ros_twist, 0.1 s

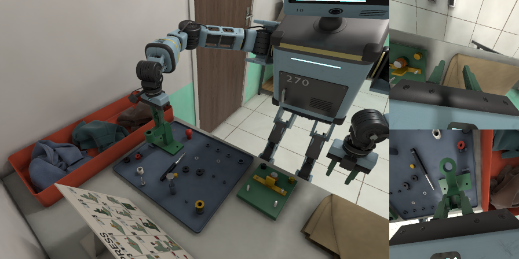R 580 -438 176, 0 0 -100, 0 -100 0, 26. L 419 211 119, -1 0 -100, 4 100 0, 44. Base. Camera 1033 134 701, -59 -50 -64, -61 79 -5

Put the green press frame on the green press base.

right_twist: {linear: {x: 0.000, y: 0.020, z: 0.065}, angular: {x: 0.00, y: 0.00, z: 0.13}}
right_gripper: {position: 0.000}
left_twist: {linear: {x: 0.000, y: 0.000, z: 0.000}, angular: {x: 0.00, y: 0.00, z: 0.00}}
left_gripper: {position: 0.044}
cmd_vel: {linear: {x: 0.000, y: 0.000}, angular: {z: 0.00}}
